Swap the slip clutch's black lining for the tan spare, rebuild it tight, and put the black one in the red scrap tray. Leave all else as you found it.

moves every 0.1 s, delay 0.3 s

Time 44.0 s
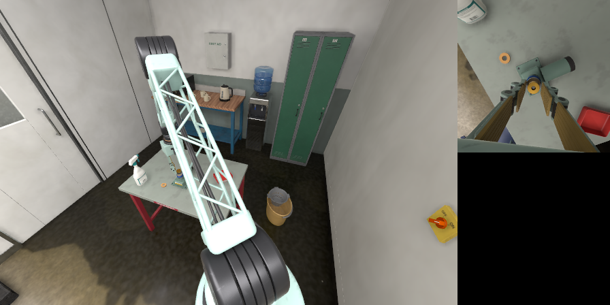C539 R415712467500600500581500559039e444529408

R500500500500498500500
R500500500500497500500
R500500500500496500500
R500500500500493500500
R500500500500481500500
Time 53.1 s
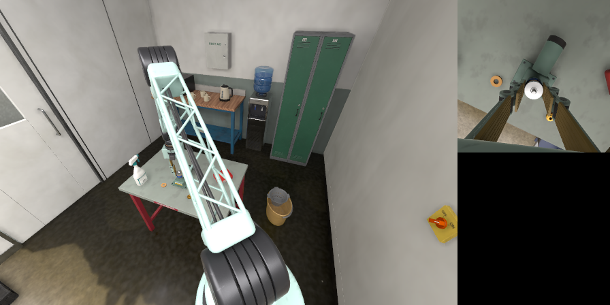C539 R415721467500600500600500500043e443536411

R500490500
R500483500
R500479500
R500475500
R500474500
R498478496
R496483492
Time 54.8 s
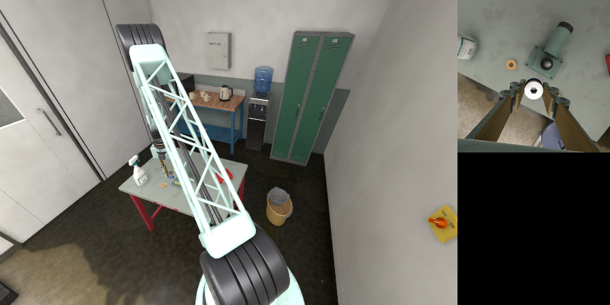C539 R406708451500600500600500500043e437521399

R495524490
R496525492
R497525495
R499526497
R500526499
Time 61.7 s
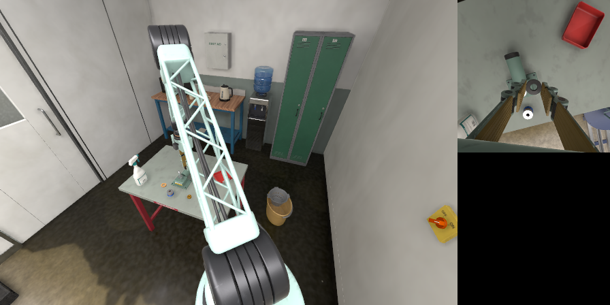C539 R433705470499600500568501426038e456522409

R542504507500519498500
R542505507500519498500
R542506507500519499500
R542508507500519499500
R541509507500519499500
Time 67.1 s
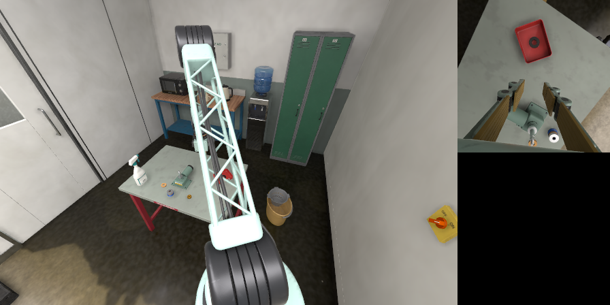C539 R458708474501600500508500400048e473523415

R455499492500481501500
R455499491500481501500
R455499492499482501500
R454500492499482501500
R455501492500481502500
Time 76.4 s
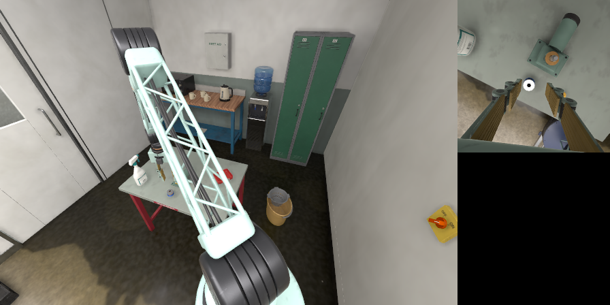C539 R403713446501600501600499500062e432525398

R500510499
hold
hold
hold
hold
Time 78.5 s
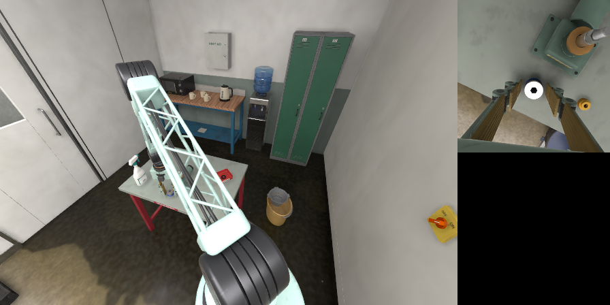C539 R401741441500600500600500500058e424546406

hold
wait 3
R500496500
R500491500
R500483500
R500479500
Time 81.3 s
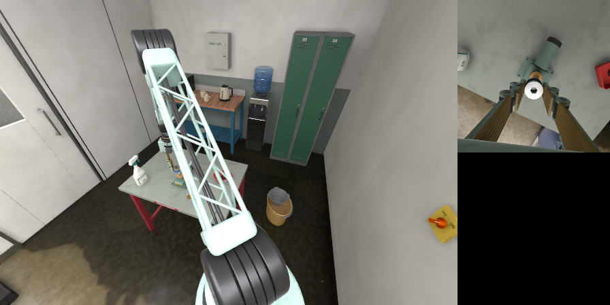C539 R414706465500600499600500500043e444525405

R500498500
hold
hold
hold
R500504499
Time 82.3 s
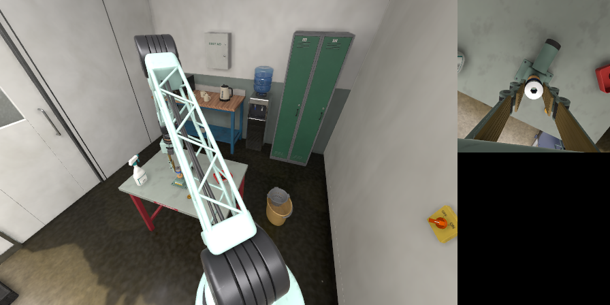C539 R415711467500600500600500500043e445528407

R500513500
R500512500
R500510500
R500507500
R500503500
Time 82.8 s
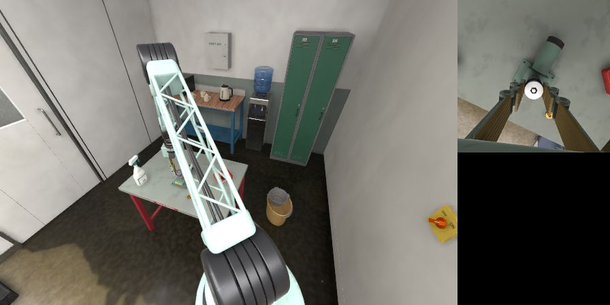C539 R415719467500600499600500500043e443534410

hold
hold
R500502499500500500511
hold
hold
hold
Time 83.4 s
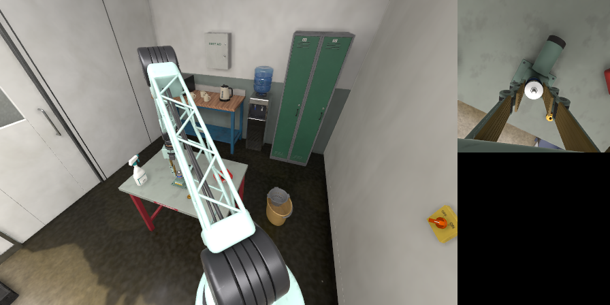C539 R415721467500600500600500500043e443536411

hold
hold
R500498500
R500494500
R500490500
R500487500
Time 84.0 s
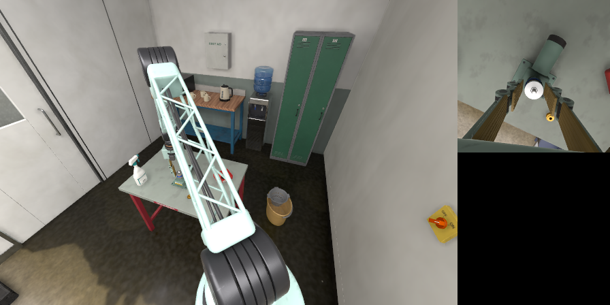C539 R415722467500600500600500500054e443537411

R501480499503500500500
R502468497507502500500
R504467493510503500500
R506480489511503499500
R507494487509503499500
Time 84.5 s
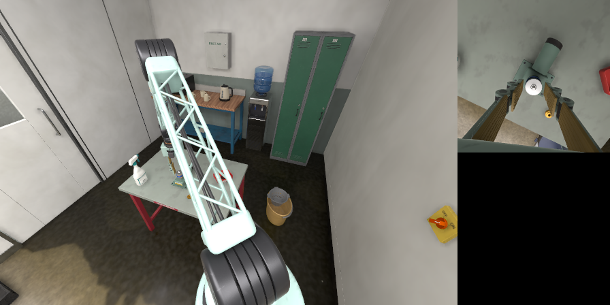C539 R416714466500600503600500499054e444531408

R506498489507502499500
R504499492506502499500
R502500493504502499500
R502500494503501499500
R503500495503501499500
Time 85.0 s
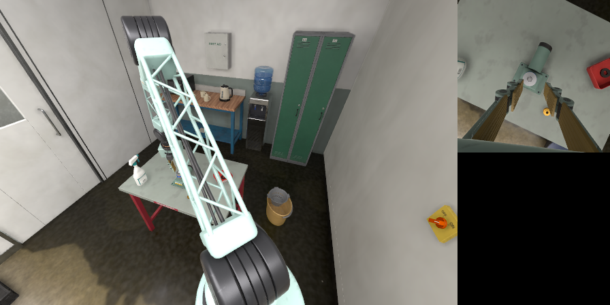C539 R418705461500598521600501494054e443517399

R503501496503501499500
R502501496503501499500
R502501496504502499500
R502500496504502499500
R503500495504501499500
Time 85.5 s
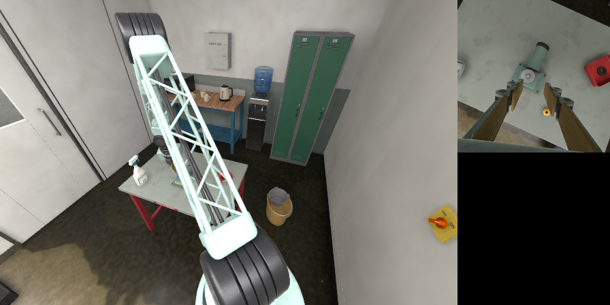C539 R420706458502596527600500492054e441515397

R503501494504501499500
R503501494505502499500
R504501493506502499500
R505502491508502499500
R505504488511503499500
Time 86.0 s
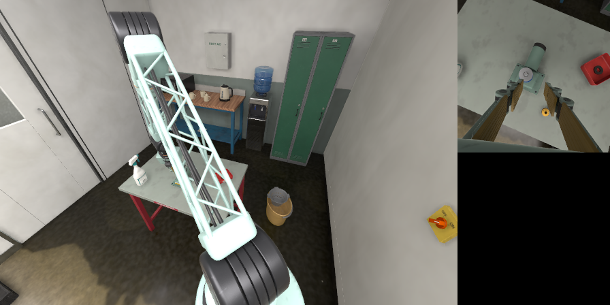C539 R421706455504594533599500490054e438515395

R505506485514504498500
R507507483516505497500
R508509482518506496500
R507511483519506496500
R507513484519507495500
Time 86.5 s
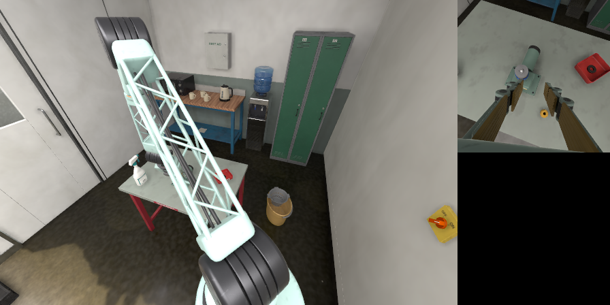C539 R424708449507586551599501484054e430517392

R508513484519507494500
R507514484519507493500
R507516485519506493500
R506518486519506493500
R506519486519507492500
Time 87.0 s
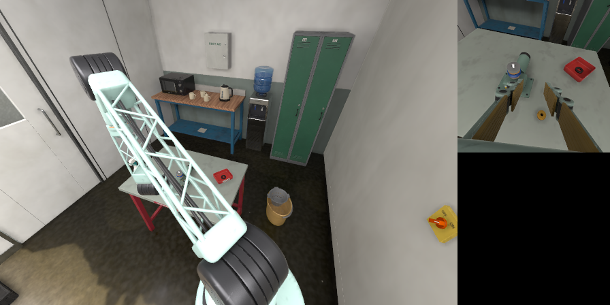C539 R427714440518565574597502474054e406538387

R506520487519507492500
R506522487518507492500
R506524487517506492500
R505526487516506492500
R506526489515505493500
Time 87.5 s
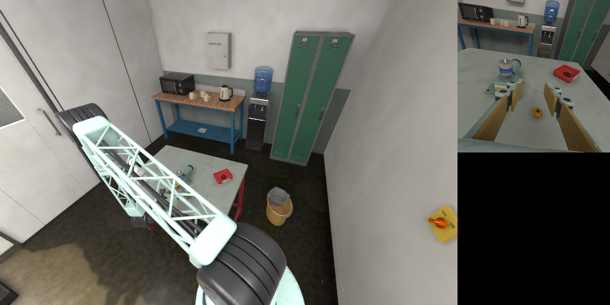C539 R430723434533536587594501465054e382574377

R505523491510503496500
R504516494505501498500
R502507497
R501503499
hold
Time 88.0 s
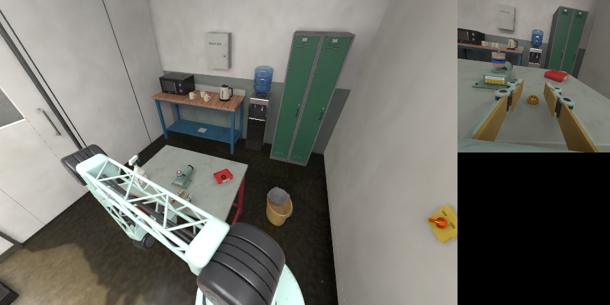C539 R432736428543511590590500457054e372611368

hold
R502504503499500500492
R503508506
R504510507
R503509505
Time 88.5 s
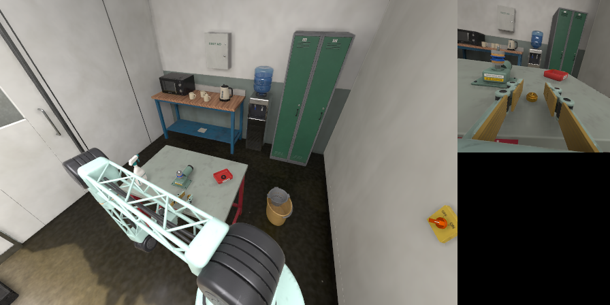C539 R432737428543510590590500457054e371614367

R502508504
R501506502
hold
R500501500
hold
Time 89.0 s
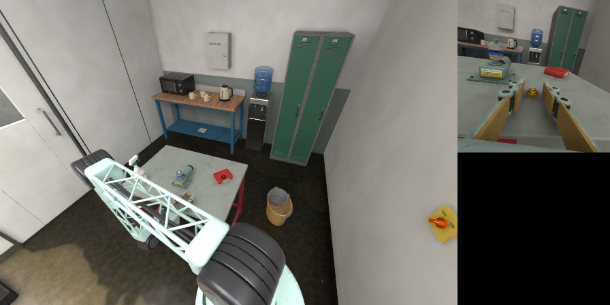C539 R434742431543510590590500457046e374618370

hold
R500500500500500500476
hold
hold
hold
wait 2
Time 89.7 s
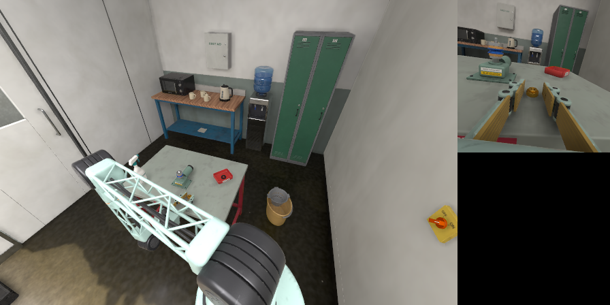C539 R434743431543511590590500457044e374619371

hold
hold
R500500500500500500490
hold
hold
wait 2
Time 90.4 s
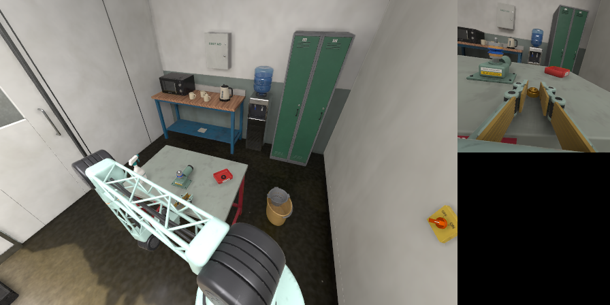C539 R434743431543511590590500457029e374619371

R500495500
R499490500499500501500
R495485502495500503500
R490482504489501505500
R486484506485501506500
R483490507483501508500
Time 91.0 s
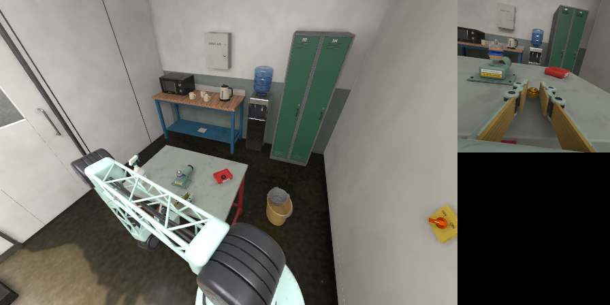C539 R434741431542511590590500457029e374617371

R482495507482501508500
R483497507481501508500
R484497507481500509500
R486497507481500510500
R486498508481500509500
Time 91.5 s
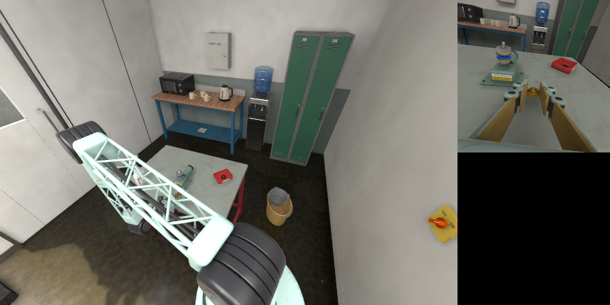C539 R426734434540538583590500457029e377586374

R486499508481500509500
R487499507481500509500
R487499507481499510500
R487499508481499510500
R487499508481500510500
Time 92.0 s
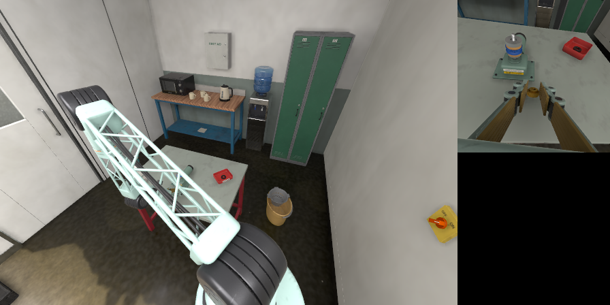C539 R418734437533568566590499456029e391558381

R487500507482500509500
R488500507483499509500
R489500507487499508500
R491499506490500507500
R493501504492500505500
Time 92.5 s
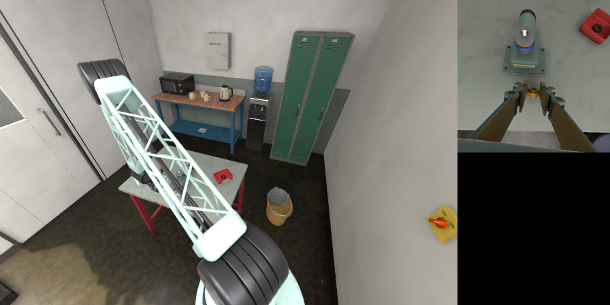C539 R411734440521590539590498456029e408542391

R494500504493500504500
R495500503494500503500
R495500503494500503500
R496501502494500503500
R495501503495500503500
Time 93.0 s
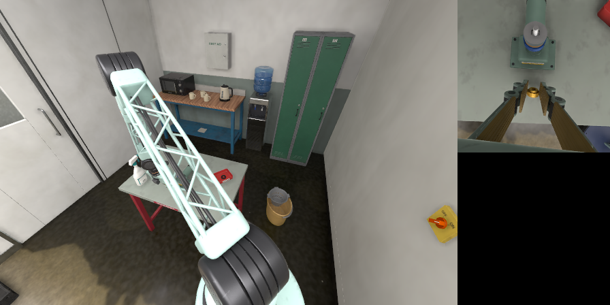C539 R407734443511597522590500457029e418539397

R495500502495500503500
R494500502494500503500
R494501502493500503500
R493501503492500504500
R490502504491500506500
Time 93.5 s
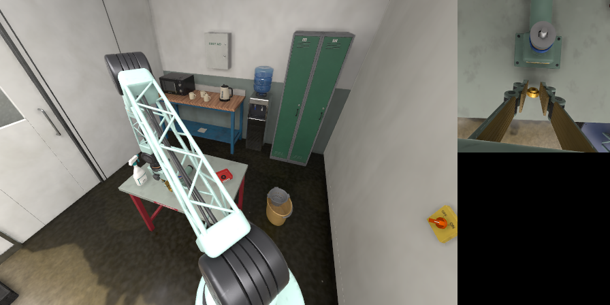C539 R404734444507599512590499457029e422539401

R485502505490500507500
R484506505491500506500
R486509504493500504500
R491511502496500503500
R496510501
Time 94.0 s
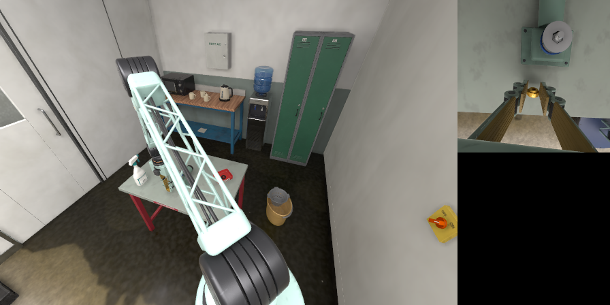C539 R399735446500600497590499457029e427544406

R500508499
R500506500
hold
hold
R500501500500500500513
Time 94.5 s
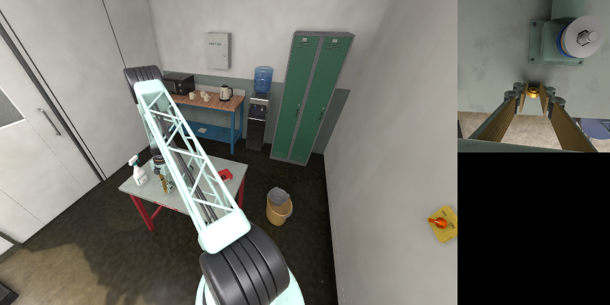C539 R395740447496599490590499457029e427551409

R500500500
hold
R500499500501500500500
R500499499504500498500
R500499498507500496500
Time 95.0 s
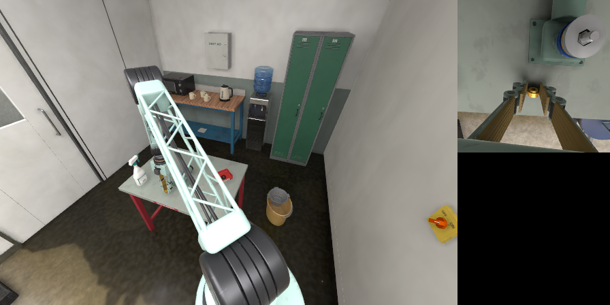C539 R395740448495599490590500457037e427552410

R499498497509500495500
R500498498510500495500
R500499498510499495500
R499499499509499496500
R499498499508500496500
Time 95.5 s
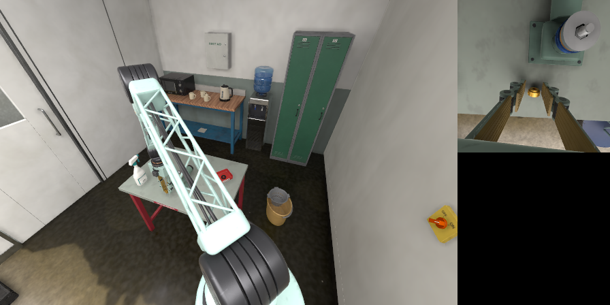C539 R395740447499600499590500457042e423549406

R499498498507500496500
R498499499506500496500
R499500499506500496500
R500500499507500496500
R500499499507500496500
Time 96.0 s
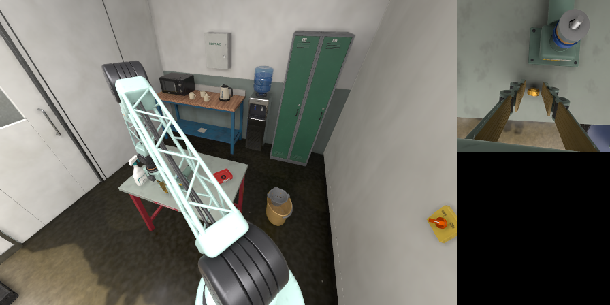C539 R394739446506599514590501457042e416546400

R499499499508500496500
R499499498509500496500
R499499498510501495500
R498499498512501494500
R498500497515500493500
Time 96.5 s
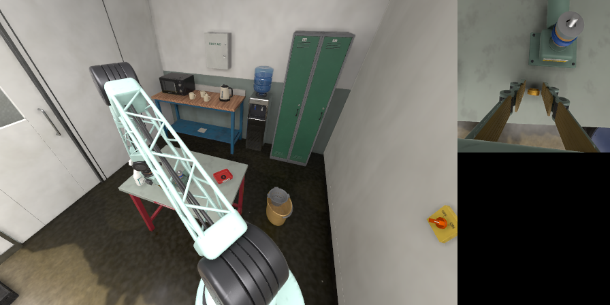C539 R394739446512596525591500457042e410546394

R498500497517500492500
R498500497518500491500
R498501496519500490500
R498501496519500491500
R499502496519500491500
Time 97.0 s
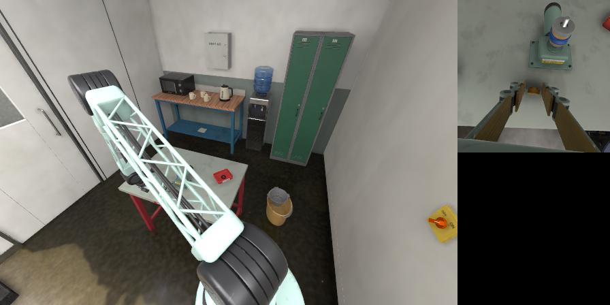C539 R393738444521586546590501457042e397551385

R500502496519500490500
R499502496519500490500
R499502496519501491500
R501503496520501491500
R500504496520500491500
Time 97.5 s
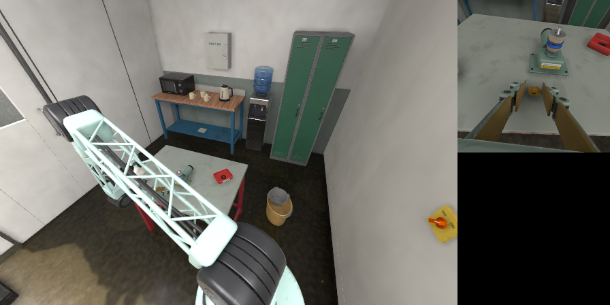C539 R392739443533564570591500458042e380568372

R500504497519500491500
R501504497518500491500
R501505497518500491500
R502504497516500492500
R502504498514499493500
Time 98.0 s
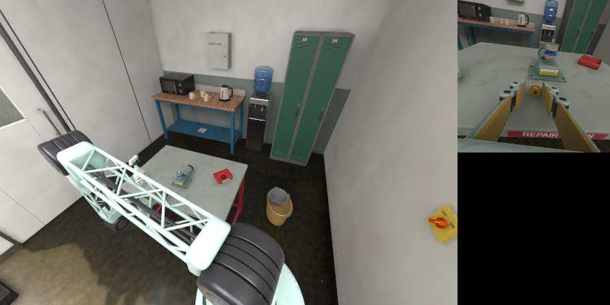C539 R391740441541533585590501457042e368595362

R501503498511499494500
R501503498509499496500
hold
R501501500502499499500
hold
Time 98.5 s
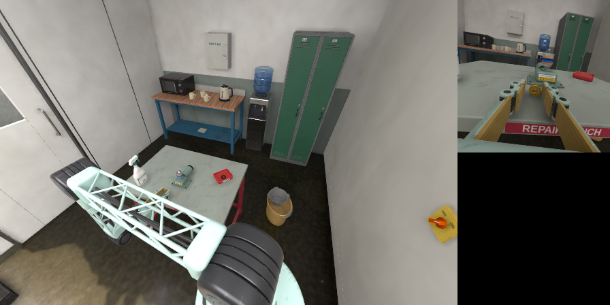C539 R391742440543505590590500457042e366620357

R501501500500500499500
hold
hold
R500500500500500500480
hold
